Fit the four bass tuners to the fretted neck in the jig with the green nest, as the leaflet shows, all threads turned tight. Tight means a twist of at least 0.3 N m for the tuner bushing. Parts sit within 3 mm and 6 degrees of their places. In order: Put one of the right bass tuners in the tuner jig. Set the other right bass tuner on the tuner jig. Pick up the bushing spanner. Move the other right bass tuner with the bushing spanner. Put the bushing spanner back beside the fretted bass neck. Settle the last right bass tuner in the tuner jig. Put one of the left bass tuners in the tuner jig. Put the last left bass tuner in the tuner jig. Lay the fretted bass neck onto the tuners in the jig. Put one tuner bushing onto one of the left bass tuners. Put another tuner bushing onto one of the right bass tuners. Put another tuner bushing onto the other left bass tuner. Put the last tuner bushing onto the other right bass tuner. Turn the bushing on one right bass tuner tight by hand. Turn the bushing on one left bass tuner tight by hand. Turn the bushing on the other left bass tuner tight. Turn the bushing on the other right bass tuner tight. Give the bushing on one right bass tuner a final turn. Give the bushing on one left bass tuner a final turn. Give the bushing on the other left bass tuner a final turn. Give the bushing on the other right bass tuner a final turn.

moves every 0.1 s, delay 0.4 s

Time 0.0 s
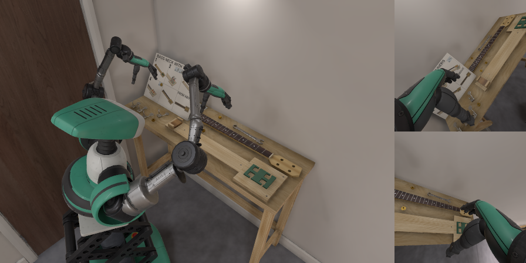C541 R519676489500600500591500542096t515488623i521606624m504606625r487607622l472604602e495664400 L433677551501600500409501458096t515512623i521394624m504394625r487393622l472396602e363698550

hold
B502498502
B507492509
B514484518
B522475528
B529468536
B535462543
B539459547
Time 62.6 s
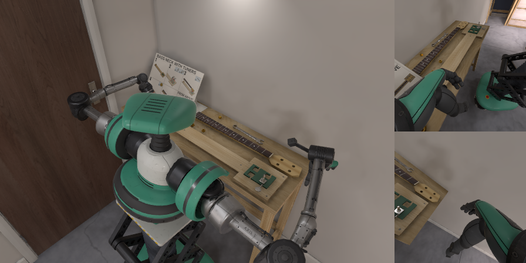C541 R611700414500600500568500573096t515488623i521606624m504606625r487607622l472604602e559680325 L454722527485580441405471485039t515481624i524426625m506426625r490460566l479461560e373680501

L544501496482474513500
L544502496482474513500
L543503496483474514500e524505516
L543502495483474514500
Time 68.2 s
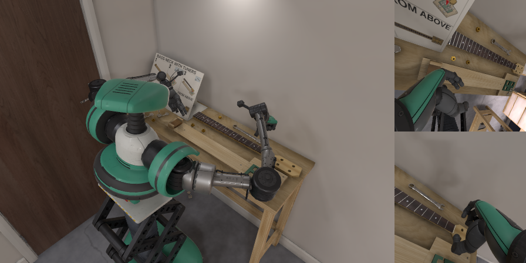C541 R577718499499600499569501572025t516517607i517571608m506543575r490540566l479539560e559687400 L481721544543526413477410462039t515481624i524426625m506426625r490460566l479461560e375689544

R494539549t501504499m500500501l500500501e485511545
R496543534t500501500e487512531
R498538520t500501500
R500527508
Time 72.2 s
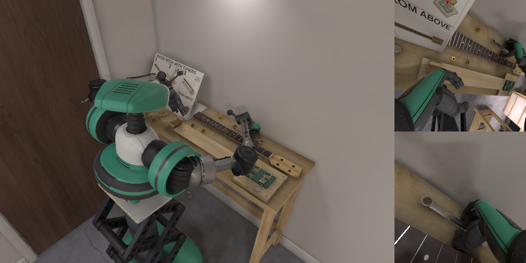C541 R574762538500600500570500571015t517525607i517568608m506543574r490541566l478539560e548704435 L481721544543525413477410462039t515481624i524426625m506426625r490460566l479461560e375689544

Rt500502500i501494500
Rt500503500i500500499
Rt500500499i501498499
Rt500502498i501496497m500500498r500500498l501500498
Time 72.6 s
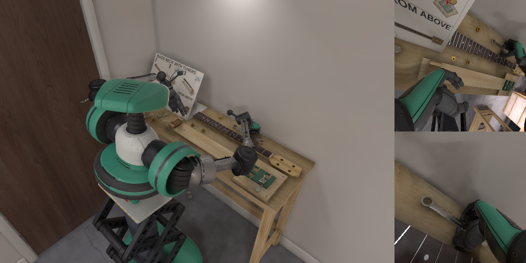C541 R574762538500600500570500571007t518530607i518562608m506543574r490541566l478539560e548704435 L481721544543525413477410462039t515481624i524426625m506426625r490460566l479461560e375689544

Rt500504497i501493497m500500497r500500497
Rm500500497l501500497
Rt500505498m500500497r500500497l501500497
Rt500506498i501493497m500500497r500500497
Rm500500497l501500497
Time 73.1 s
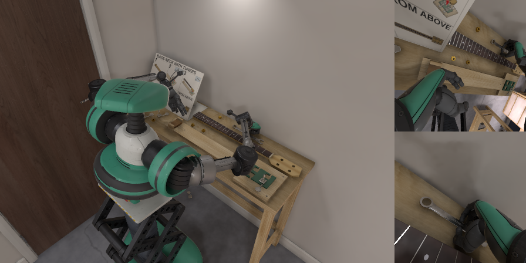C541 R574762538500600500571500571005t518531606i519560608m506543573r490541565l479539559e548703435 L481721544543525413477410462039t515481624i524426625m506426625r490460566l479461560e375689544

Rt501505497m500500497r499500497
hold
Rm500500497r500500497l500500498
hold
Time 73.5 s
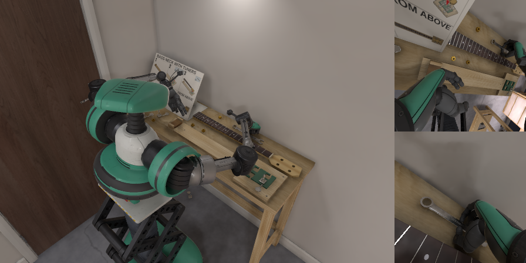C541 R574761538500600500570500571005t517532607i518560608m506543568r491540561l480539555e548703435 L481721544543525413477410462039t515481624i524426625m506426625r490460566l479461560e375689544

Rm500500497r500501498l500501498
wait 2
R500499499t501509496i502489495m500501499r500501499l500501499
R500498499t501511494i502488493
R500496500t501512494i502487493r500501499
R500494501i503487493m500501499r499501499l500501500
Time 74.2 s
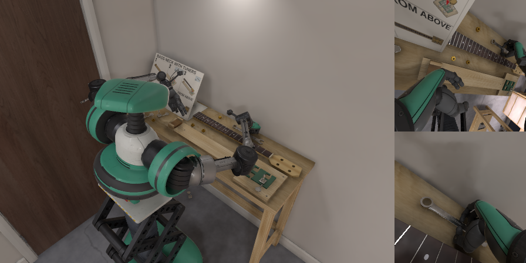C541 R574761538500600500570500571005t518532607i518560608m506543564r490541557l479540552e548703435 L481721544543525413477410462039t515481624i524426625m506426625r490460566l479461560e375689544

R500491501
R500490500
R500489500e503492499
R500489499
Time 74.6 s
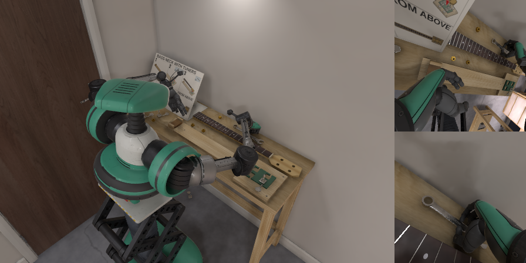C541 R574761537500600500571500571005t518532607i518560609m506545563r490542556l479541551e548703435 L481721544543525413477410462039t515481624i524426625m506426625r490460566l479461560e375689544

R500488500i500486491r500501499
R499490500
R499493500
hold
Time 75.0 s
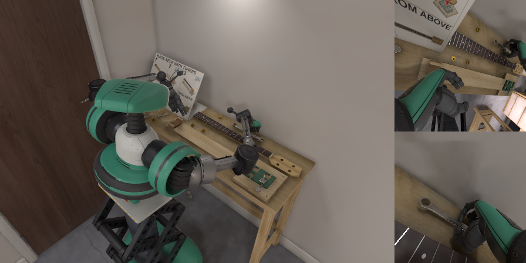C541 R574757537500600500570500571004t518533606i521560610m506545562r490542556l478542551e549701434 L481721544543525413477410462039t515481624i524426625m506426625r490460566l479461560e375689544

hold
hold
R496489495500497500500
R491479491500494500500t502510495
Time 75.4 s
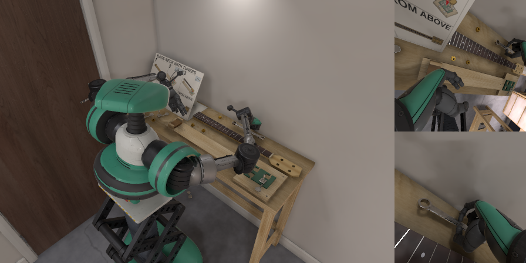C541 R574754537500600500571500571004t518533606i522559610m506545562r490543556l478542551e550700434 L481721544543525413477410462039t515481624i524426625m506426625r490460566l479461560e375689544

R487472488501491500500
R485474487500489501500
R485479487500485500500
R485485487500481500500
R485490488500480500500
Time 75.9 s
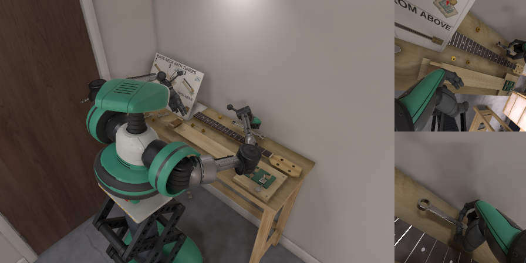C541 R572749535500600500567500574004t519533606i522559610m506545562r490543556l478542551e552698430 L481721545543525413477410462039t515481624i524426625m506426625r490460566l479461560e375689544

R486492489500480501500
R486494489500479501500e504496485
R486494489500479500500
R486495489500480500500
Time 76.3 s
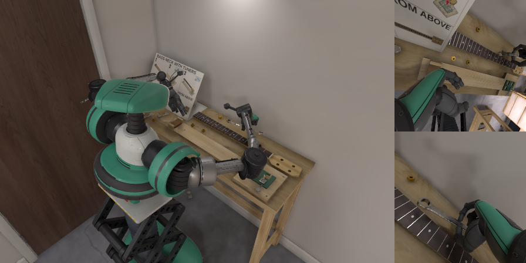C541 R566742530500600500549499587004t519533606i522559610m506545562r490543556l478542551e555696422 L481721544543525413477410462039t515481624i524426625m506426625r490460566l479461560e375689544

R487495490500480500500
R488496492500480500500t503510496i500485490
R489496492500480500500
R489497493500480501500
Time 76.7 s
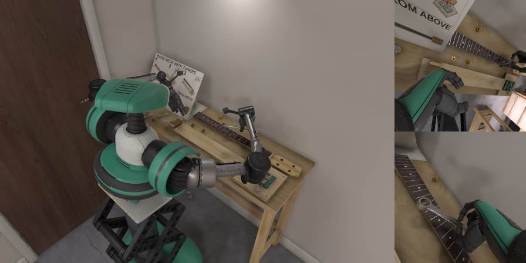C541 R560739526500600500522500598004t519533606i522559610m506545562r490543556l478542551e557695416 L481721544543525413477410462039t515481624i524426625m506426625r490460566l479461560e375689544

R489497493500480501500t501511495i503487491
R490497494500480500500
R491497495500480500500
R490498495500479500500
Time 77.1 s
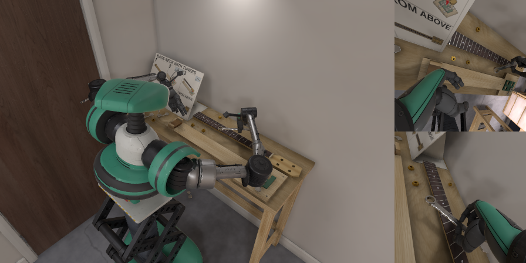C541 R555738522500600501491500600005t521532607i518559609m506545562r490543556l478542551e557696414 L481721544543525413477410462039t515481624i524426625m506426625r490460566l479461560e375689544

R490499495499479500500
R491499495499480500500
R491498496500480500500
R491498496500480499500e499498509
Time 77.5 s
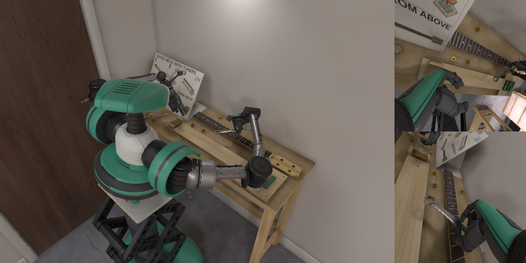C541 R551737520500600501467499594005t521532607i518559609m506545562r490543556l478542551e557697415 L481721544543525413477410462039t515481624i524426625m506426625r490460566l479461560e375689544

R491499496500480499500e498498509
R491498496500480498500e498498510
R491498496501480498500
R490499496501480496500
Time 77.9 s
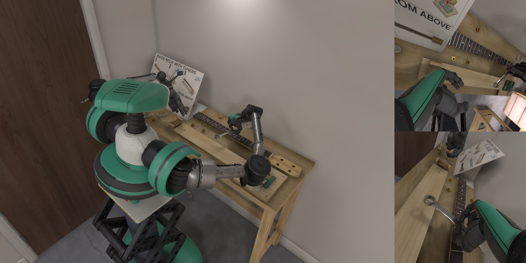C541 R547737518500600500438500579005t521532607i518559609m506545562r490543556l478542551e556698418 L481721544543526413477410462039t515481624i524426625m506426625r490460566l479461560e375689544

R490498496502481496500t500511495
R490498496502481495500
R491499496502481495500
R491499497503481494500
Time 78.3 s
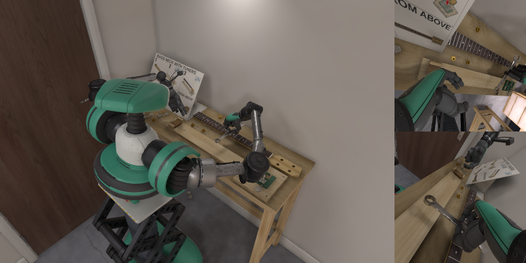C541 R544736517502600502421501561005t521532607i518559609m506545562r490543556l478542551e555698422 L481721544543525413477410462039t515481624i524426625m506426625r490460566l479461560e375689544

R491498497503481493500
R490498496504482493500
R490498496504482493500e500495502
R491499496504482492500
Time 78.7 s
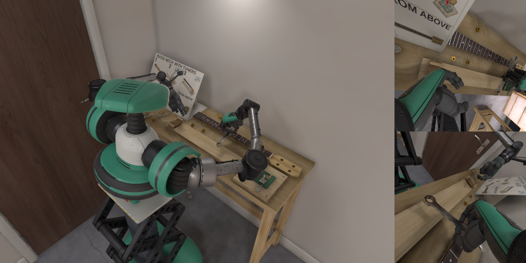C541 R541736515508599506408505538005t520532607i518559609m506545562r490543556l478542551e554698424 L481721544543525413477410462039t515481624i524426625m506426625r490460566l479461560e375689544

R491498497504482492500
R491499497504482492500t499511495
R491499497505482492500
R491499496505482492500
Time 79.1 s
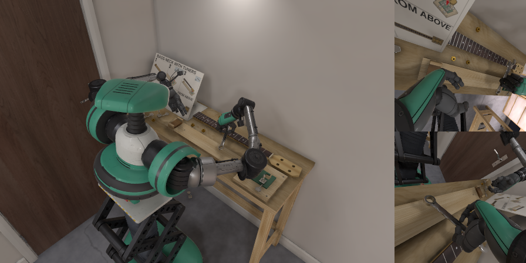C541 R537735514516597517402515511005t520532607i518559609m506545562r490543556l478542551e554696425 L481721544543525413477410462039t515481624i524426625m506426625r490460566l479461560e375689544

R492499495504483492500
R492499496504483493500
R493499497504485493500
R495499498503490496500
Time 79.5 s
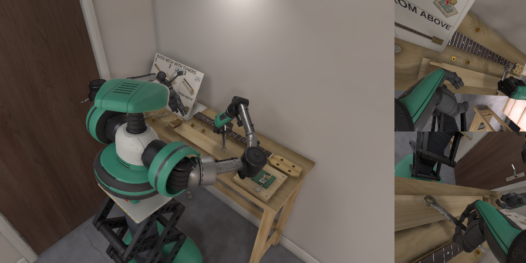C541 R534735514521594527404524490005t520532607i518559609m506545562r490543556l478542551e554696425 L481721545543525413477410462039t515481624i524426625m506426625r490460566l479461560e375689544

R497499499501495498500i503486490
hold
hold
R500499500500500500500
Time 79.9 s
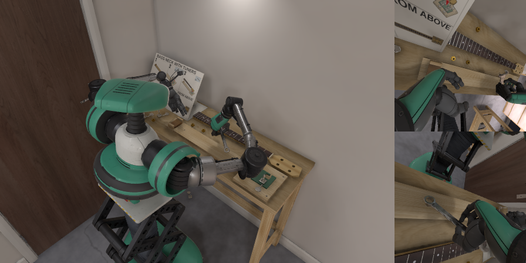C541 R531735512523590537411535471005t520532607i518559609m506545562r490543556l478542551e554696425 L481721544543525413477410462039t515481624i524426625m506426625r490460566l479461560e375689544

hold
hold
L519501502501501497500t500496500i500504500m500504500
L538502504502503494500t501493499i500502500m500503499l500500499
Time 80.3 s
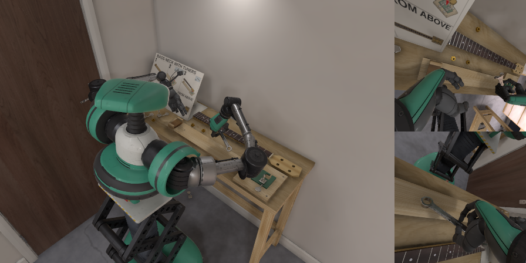C541 R531735512523590538412536469005t520532607i520559609m506545562r490543556l478542551e554696425 L481721544543525413477410462039t515481624i524426625m506426625r490460566l479461560e375689544

L549504505502504493500t500498500i500501500m500502500l501500500
L550504506502503493500t500496500i500501500m500502500
L549503505503503493500t501487497i499507499m500507499r500500498l500500498
L547503503503503493500t500498500i500501500m500501500r500500501l500501500
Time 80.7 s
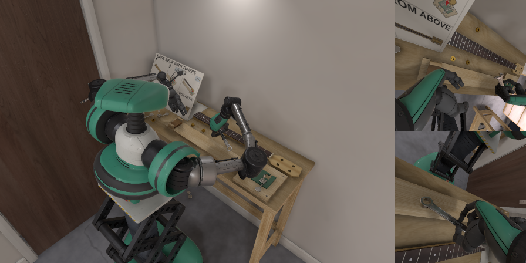C541 R531735512523590538412536469005t520532607i520559609m506545562r490543556l478542551e554696425 L486721545542525413474411462036t515479624i524428625m506428625r490460566l479461560e381691546

L542504495502502494500t500503501r500500501l500501500
L535506487501501495500t499508502m500497501l500500501e526504500
L524507479i500499501
L515506478
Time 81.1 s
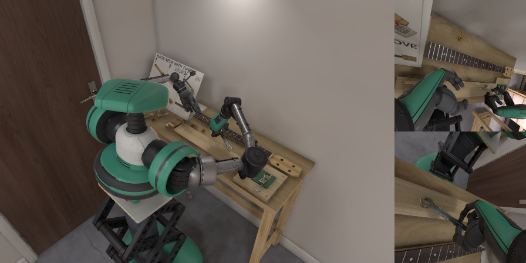C541 R531735512523590538412536469005t520532607i520559609m506545562r490543556l478542551e554696425 L507723548539524411463416461020t516468623i523433625m506433624r490460565l479461559e399695549

L507503483
L503501491
hold
hold
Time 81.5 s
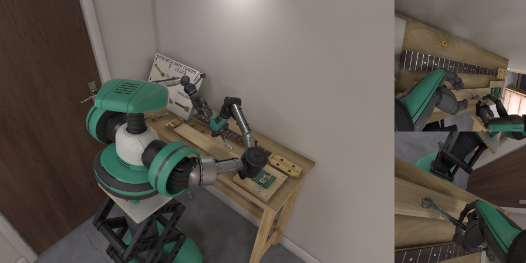C541 R531735512523590538412536469005t520532607i520559609m506545562r490543556l478542551e554696425 L518725542539523411459418461031t515476625i524430625m506430625r490460566l479461560e407696549

L500500500
hold
hold
hold
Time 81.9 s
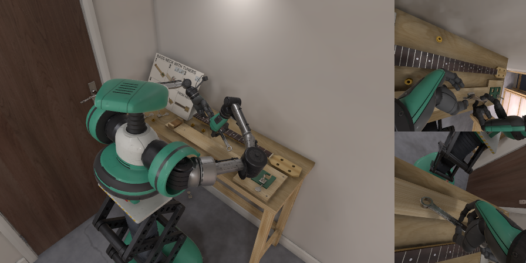C541 R531735512523590538412536469005t520532607i520559609m506545562r490543556l478542551e554696425 L519726539540523411459418460031t515476625i524430626m506430625r490460566l479461560e407696549

hold
L499499500
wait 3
L503498496t500495500i500505500m500505500
L506497493t501491498i500505499m500503499r500500499
L508497490t500497500i500503500m500502500
L506500489t500496499i500503499m500502499
L505501489t501489497i499507498m500506498r500500498l500500498
L504502489t500499500i500501500m500501500r500500501l501500500
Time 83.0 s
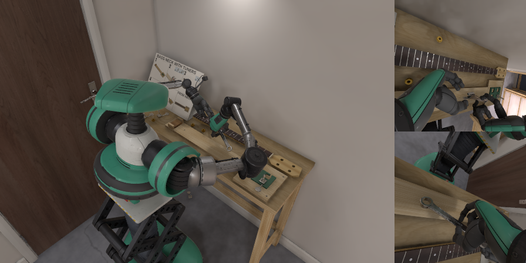C541 R531735512523590538412536469005t520532607i520559609m506545562r490543556l478542551e554696425 L520725538540523411459418460027t515474625i524432626m506432625r490460566l479461560e407696549

L505502488t501492498i500504499m500503499r500500499l500500499
L505503489t499507502i501497501m500498502r500500501l500500501
L503502492
Rt500510496i501486489 Li500497501
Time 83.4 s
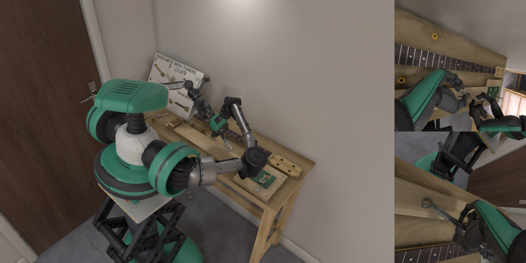C541 R531735512523590538412536469005t520532607i520559609m506545562r490543556l478542551e554696425 L523725533539523411459418460011t516464622i523439624m506437624r490460565l479461558e409697549

hold
hold
hold
Rt500512494
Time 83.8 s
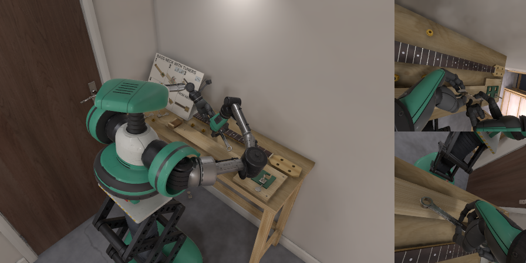C541 R531735512523590538412536469005t520532607i520559609m506545562r490543556l478542551e554696425 L524726530539523411459418460018t515469624i524436625m506435625r490460566l478461559e410697548

Rt501514492i500490495
Ri500494499
Ri499496502
Rt500509494i500497501
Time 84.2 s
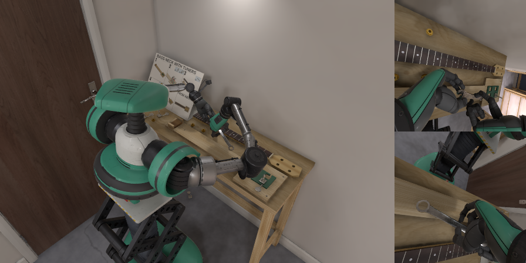C541 R531735512523590538412536469005t519530610i521555604m506545562r490543556l478542551e554696425 L524726530539523411459418460020t515471624i523435625m506435626r490460566l478461559e410697548

Rt500509494i500496500
Rt498501501i499501505m500498512r500497510l501497508
Rt499503501
Rt499504501
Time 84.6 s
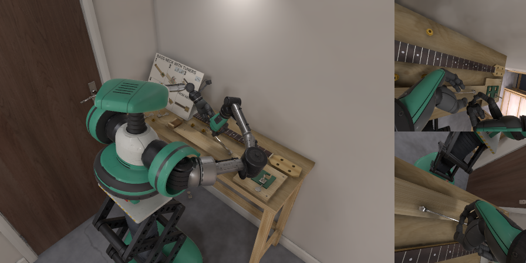C541 R531735512523590538412536469000t519537606i520550603m506545562r490543556l478542551e554696425 L524726530540523411459418460021t515471624i523435625m506435626r490460566l478461559e410697548

Rt500501499r500500503
R501499499497505503500i500500499m500501501e500497501 L497497508t500502500i500498500m500498500
R504499498492515509500t500495500i499507500 L490493524
R507499498487524515500t500489500i498514500 L482491534500499501500
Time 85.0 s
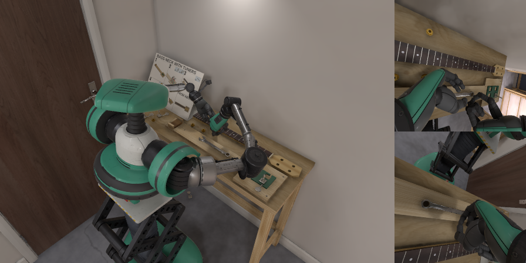C541 R531735512523590538412536469000t517538607i519551608m506543573r490540564l479539558e554696425 L524726530540523411459418460021t515471624i523435625m506435626r490460566l478461559e410697548

R508500497485528517500t500487500i498517500 L477495532498495505500
R508499497486530517500t500490500 L476499520496491509500e480491502
R505499495488532515500 L477503505495488511500e478490502
R503499494492534512500t500498500e506502481 L479506494495487512500
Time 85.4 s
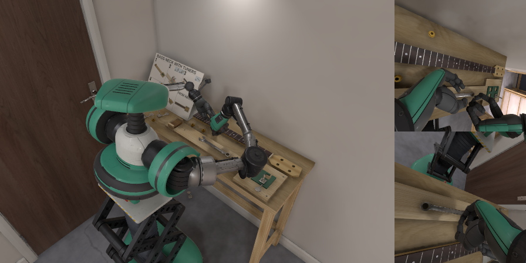C541 R532735512520594528406527478000t517537607i519555608m506544574r490540566l479539559e554696426 L521725536540523411459418460024t515473624i523434625m506433626r490460566l478461559e408696549

R500499494495535508500 L481508489495487513500
R498499494498536504500 L482507488495487513500
R495500494499537502500 L482509488494487513500
R494500495501537501500 L482509488494487513500
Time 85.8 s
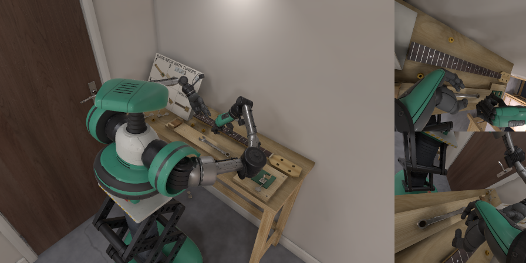C541 R534735509504600503403503524016t517525607i517569607m506544574r490540566l479539559e555698423 L511725542550524417477411461025t515473624i524433625m506433626r490460566l478461559e399693549

R493500496501537501500 L482508488494487513500
R491501498501537501500 L482507488494487513500
R489503502500537501500e502493485 L482508488494487513500
R487505505500537500500 L486507490495490510500
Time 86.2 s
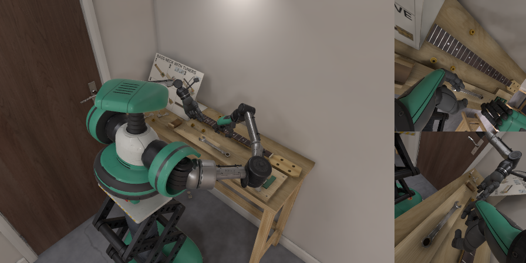C541 R533735507501600500423501563017t517525607i517569607m506544574r490540566l479539559e557698410 L506729538559527424498406466025t515473624i524433625m506433626r490460566l478461559e392691548

R486505507500537500500 L492504495498495506500
R485505507501537501500
R485506507501537501500
R486508507500538500500 L500500499500500500500
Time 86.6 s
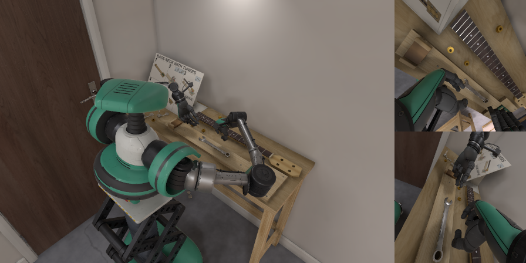C541 R529736507500600500464500593017t517525607i517569607m506544574r490540566l479539559e558696403 L499732534567532433520405475025t515473624i524433625m506433626r490460566l478461559e386690548

R488510507500538500500
R490515506500538500500
R494522503499538500500e490513533
R498522501499531500500
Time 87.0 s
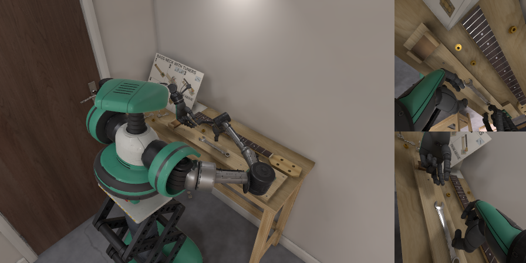C541 R523739510500600501515499599017t517525607i517569607m506544574r490540566l479539559e557698410 L498733533568534435524406477025t515473624i524433625m506433626r490460566l478461559e386690548

R500514500500517500500
R500505499500506500500
L500499500
hold
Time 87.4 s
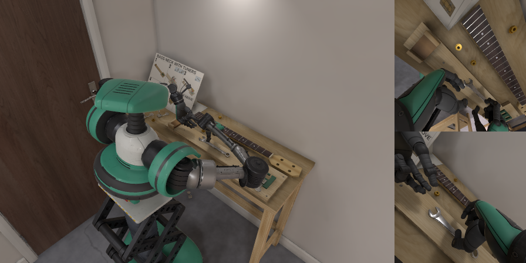C541 R520746512500600501565499576017t517525607i517569607m506544574r490540566l479539559e554703422 L498733533568533435524406477025t515473624i524433625m506433626r490460566l478461559e386689547

hold
hold
R500507500499500500500
R500514500
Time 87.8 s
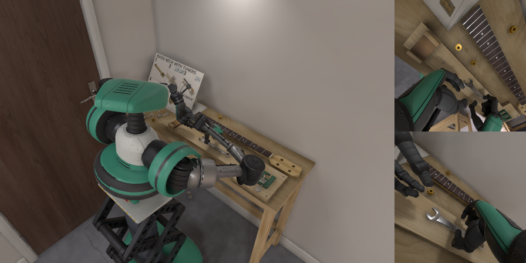C541 R520747511500600501569499572017t517525607i517569607m506544574r490540566l479539559e553704423 L498733533568533435524406477025t515473624i524433625m506433626r490460566l478461559e386689547

R500518500499500500500
R499517500
R499514500
R500510500
R500507500
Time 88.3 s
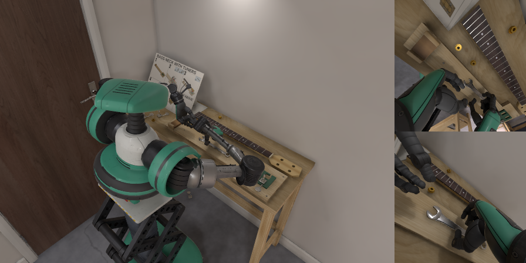C541 R520752512500600500569500572017t517525607i517569607m506544574r490540566l479539559e552706423 L498733533568533435524406477025t515473624i524433625m506433626r490460566l478461559e386689547

R500506499
hold
R500501500
hold
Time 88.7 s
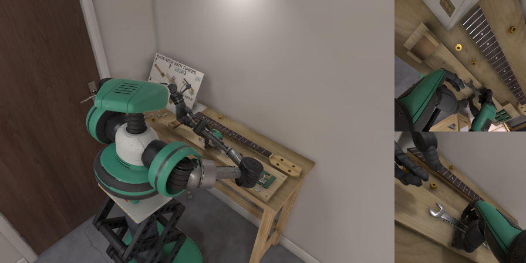C541 R520757512500600500569500572017t517525607i517569607m506544574r490540566l479539559e552708422 L498733533568533435524406477025t515473624i524433625m506433626r490460566l478461559e386689547

hold
hold
R500500500
R500501500
hold
hold
Ri500500501
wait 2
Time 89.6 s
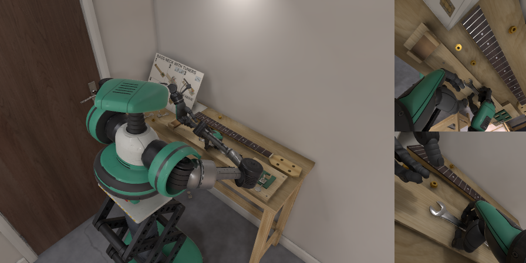C541 R520758512500600500569500572017t517524607i517569607m506544574r490540566l479539559e552708422 L498733533568533435524406477025t515473624i524433625m506433626r490460566l478461559e386689547

R500502499
R500503499
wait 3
R499503499t500505500i500495501
R498502498
hold
Ri500495500
Rt500501500i500495500
Rt500502500
Rt500503500i500501500
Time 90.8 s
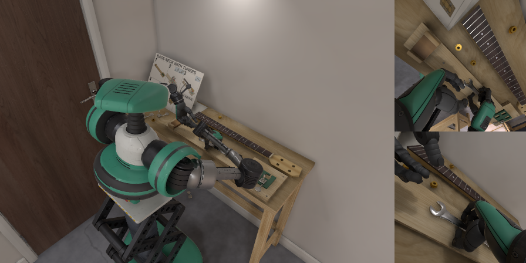C541 R520758511500600500569500572011t517528606i517565608m506544574r490540566l479539559e552709422 L497733533568533435524406477025t515473624i524433625m506433626r490460566l478461559e386689547

Rt500504500
Rt500500499i500498500
Rt501501499i501495499m500500497r500500498l500501498
Rt501502498i501493498r500500497l501500497
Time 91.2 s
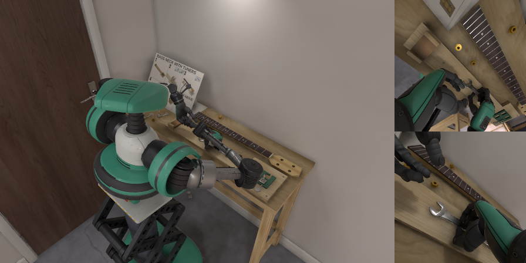C541 R520758511500600500569500572007t517531606i518561607m506544574r490540566l479539559e552709422 L497733533568533435524406477025t515473624i524433625m506433626r490460566l478461559e386689547

Rm500500497
Rt500504499m500500497r500500497l501501497
Rt500504499m500500497r500500497l501500497
Rm500500497
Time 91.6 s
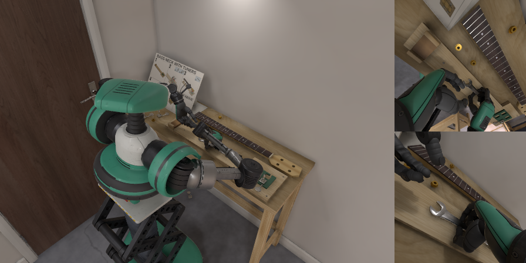C541 R520758511500600500569500572006t518531606i518560607m506544572r490540564l479539558e552709422 L498733533568533435524406477025t515473624i524433625m506433626r490460566l478461559e386689547

R500500499500500501500i501495499m500500497r500500497l500500498
R500497499501500502500
R500494499503500503500m500500497r500501497l500501498
R501492499505500505500e504496490
